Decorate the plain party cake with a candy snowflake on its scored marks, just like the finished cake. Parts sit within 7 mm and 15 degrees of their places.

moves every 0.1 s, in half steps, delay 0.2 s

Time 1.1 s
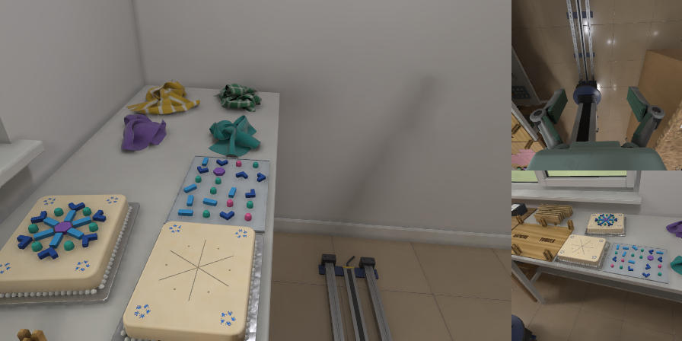C533 R665557369500600500600500492096e657506346

hold
B503500504
B511500513
B521500527
B532500540
B541498551
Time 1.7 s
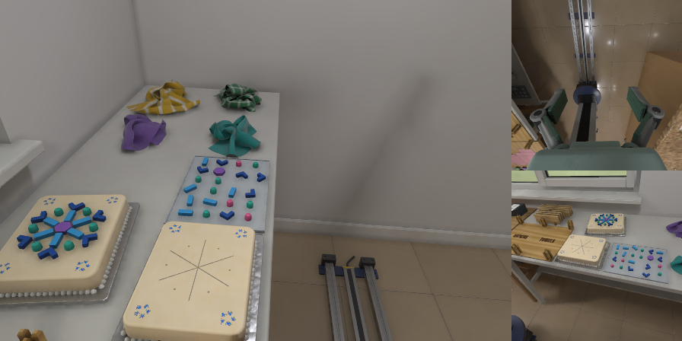C533 R660556373500600500600500495096e655506348

B549496560
B555494567
B559491572
B560487574
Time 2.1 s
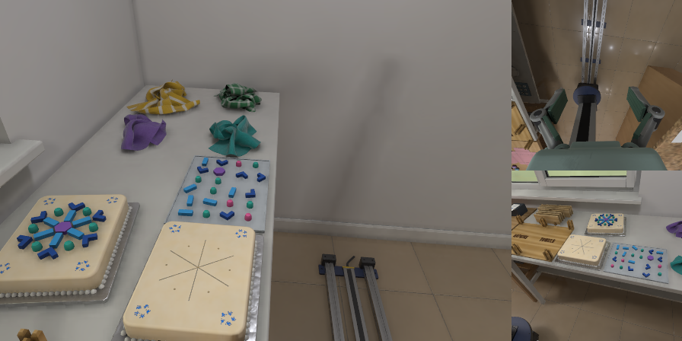C533 R630556398500600500599500511096e631506371

B558483574
B555481571
B549481565
B542481557
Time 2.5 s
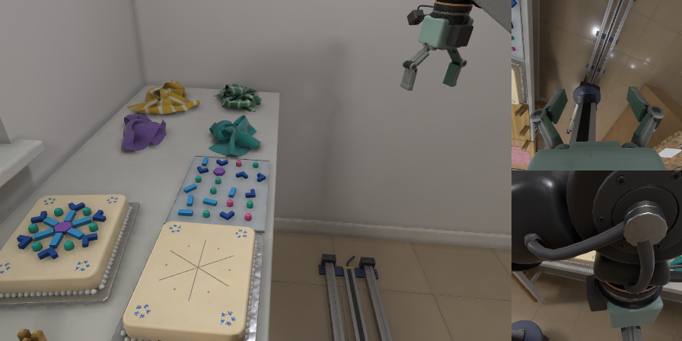C533 R588557425500600500594500533096e595506398

B533482547
B524485536
B515491523
B506496510
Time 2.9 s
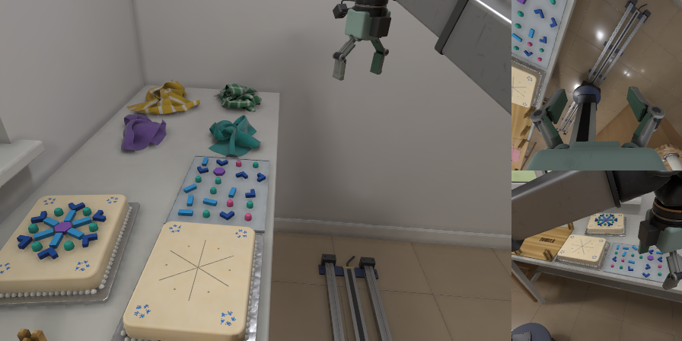C533 R558557438500600500588500548096e566506414

hold
hold
hold
hold
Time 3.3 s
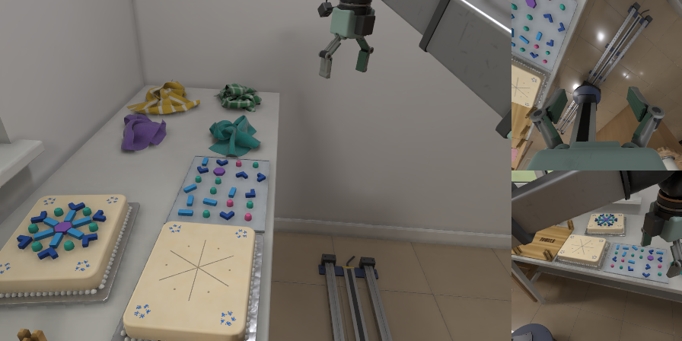C533 R553556439500600500586500551096e559506416

hold
hold
hold
hold
R485508501
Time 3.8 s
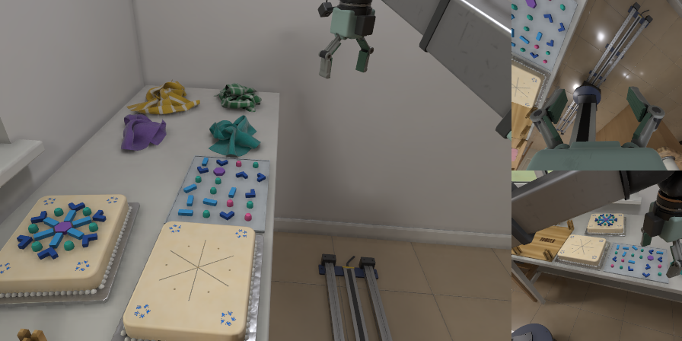C533 R553557440500600500586500551096e560506416

R471518504500500500460
R445534509500498500460
R426546513500498500460
R405560515500496500461
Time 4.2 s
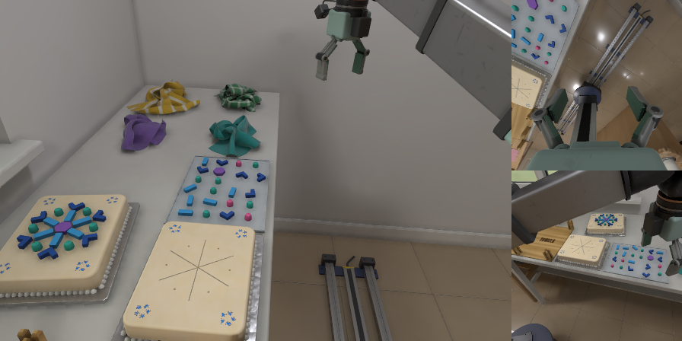C533 R550558440500600500586500551088e558507417

R390570516
R384576519500496500500
R380580518
R382580518500496500500
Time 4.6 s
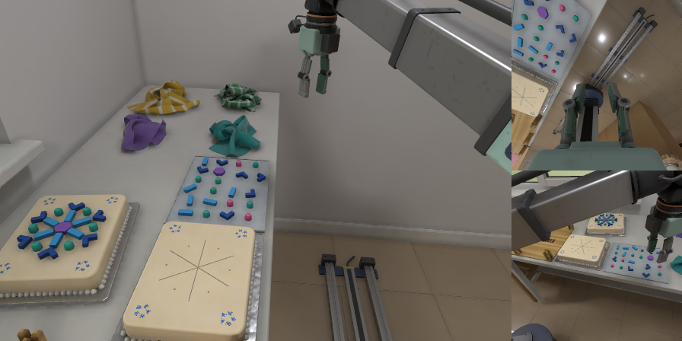C533 R535568442500600500585500552040e546514419

R382582518
R384584519500496502500
R384586519500496502500
R386590517
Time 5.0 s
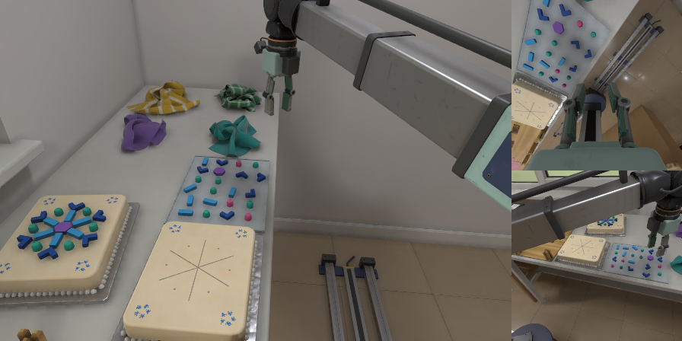C533 R516581446501600500584500554040e528526423

R388592516502496500500
R392598516502496500500
R399602516
R414602513500496500500
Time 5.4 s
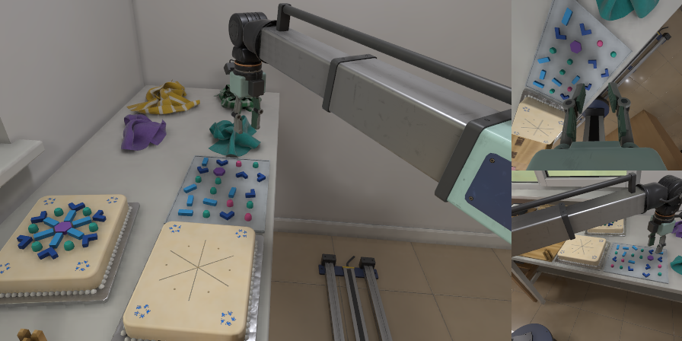C533 R497595449500600500583500556040e512538427

R430600510
R454586507
R473570503500498502500
R489548502
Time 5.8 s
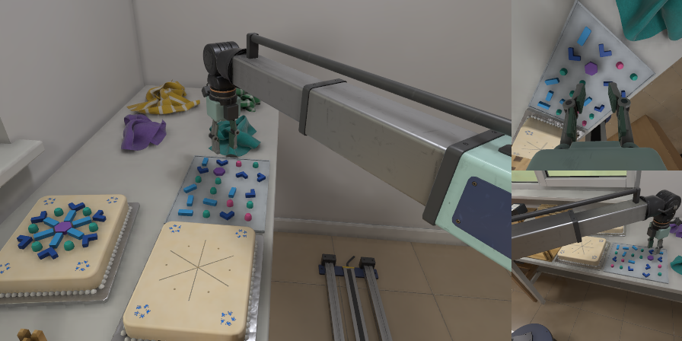C533 R484612451501600500582499557040e498553430

R498528502
hold
hold
R500502500
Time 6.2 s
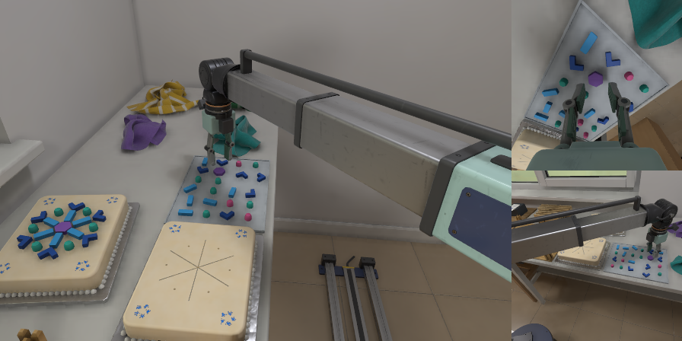C533 R481620451500600500581500558040e495561430

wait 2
R498514500500498500500
R496530499
R496540499500496500500
R498542500
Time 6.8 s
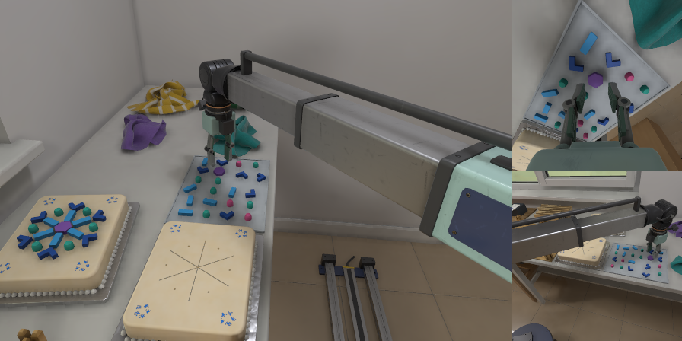C533 R481620451500600500581500558040e495562431

R500534498
R500524500
R500514500
R500508500
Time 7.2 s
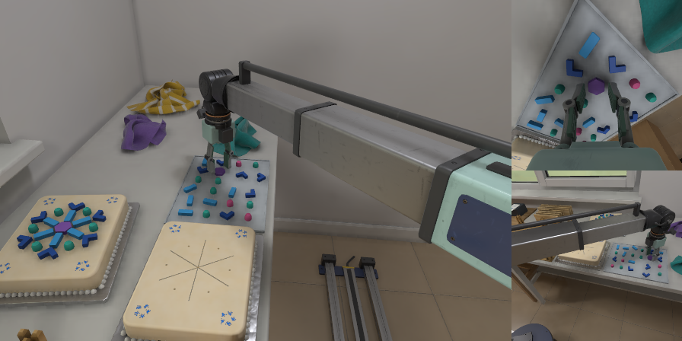C533 R481627451500600500580500559040e495567430

hold
R500502500500500500487
R500500500
hold
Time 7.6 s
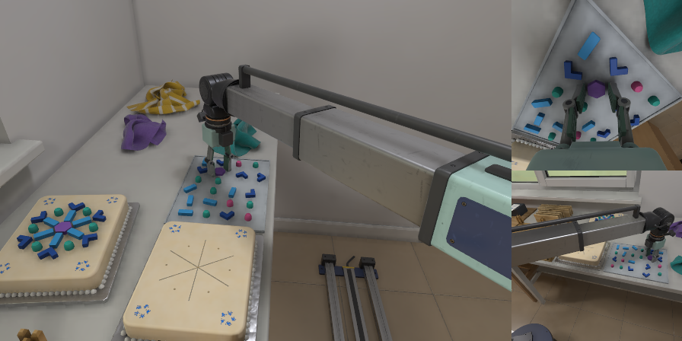C533 R481629451500600500580500560040e495569430

hold
hold
hold
R500494500500500500497
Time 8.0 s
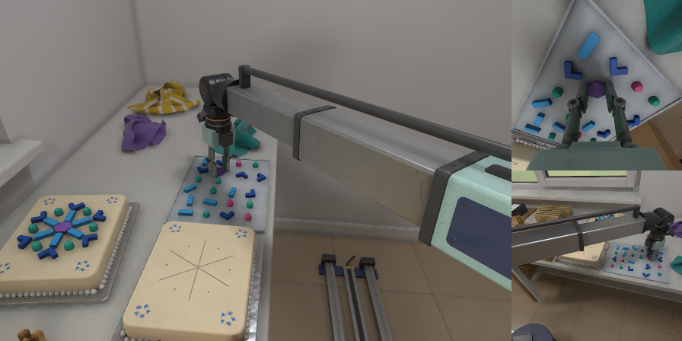C533 R481629451500600500580500560029e495569430

R500482500
R501464496500498500500
R500446490500494500500
R501434467500486500500
R499430438500478500500
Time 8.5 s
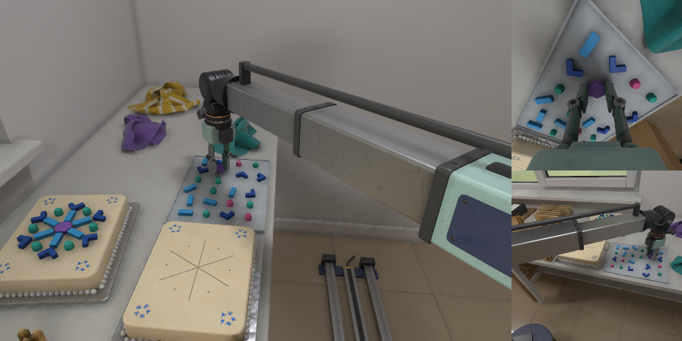C533 R481625451500600500580500560029e495567430

R499438406500472500500
R498448381500466500500
R500460365500464500500
R501470357500464500500
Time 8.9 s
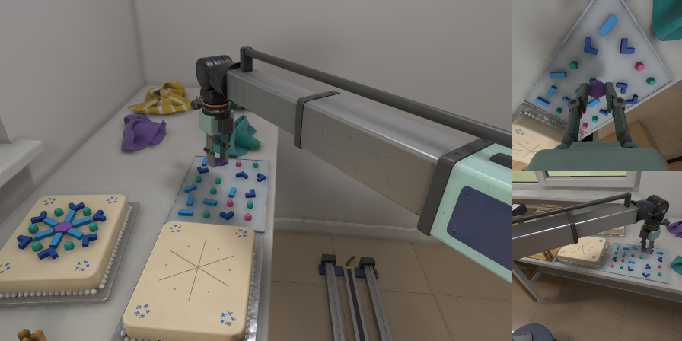C533 R481615441500600500572500569029e495558422

R500478355500464500500
R500484353500464500500
R500488353500462500500
R500492353500462500500
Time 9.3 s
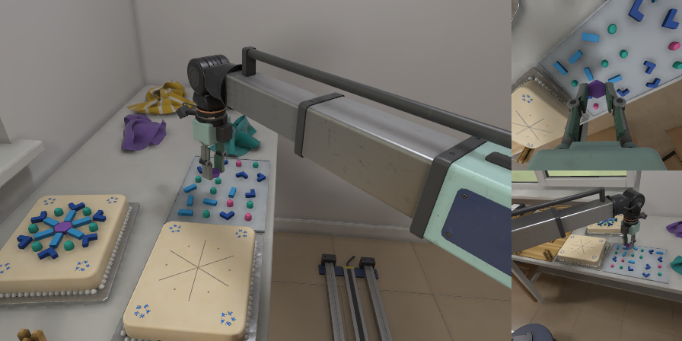C533 R481610418500600500557500582029e496553401

R500496353498462500500
R500498353498464500500
R500500353498464500500
R502500353500464500500
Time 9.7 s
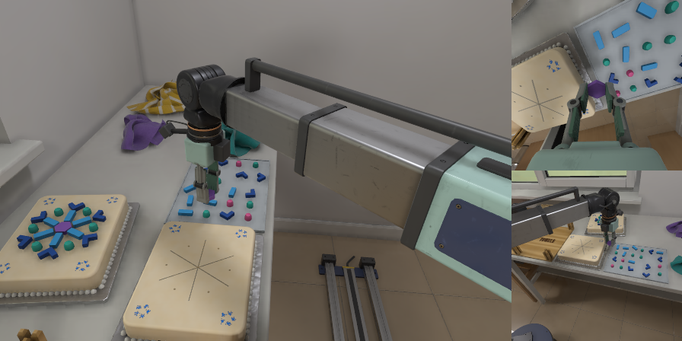C533 R480608394500600500538500592029e498551378

R501502357500464500500
R501504367500468500500
R501508388498472500500
R499514416498480500500
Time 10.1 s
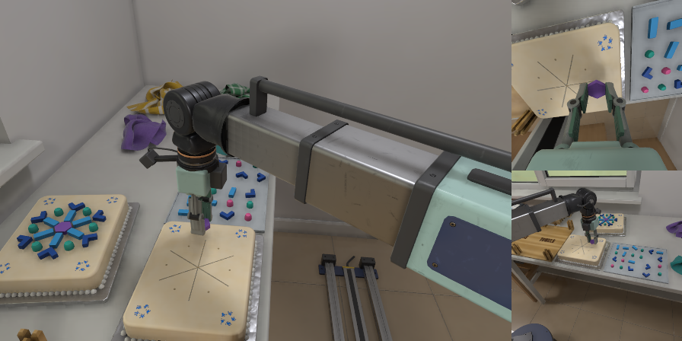C533 R480609370500600501519499598029e499551356

R499518445
R500516471
R500512488
hold
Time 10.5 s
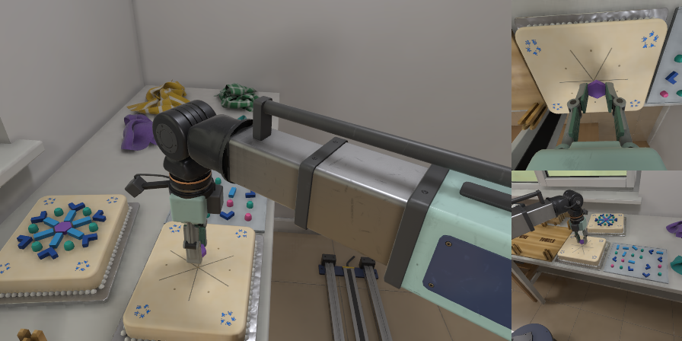C533 R480611357500600500508500600029e500553342

hold
hold
hold
R502512500500498500500
R502522498
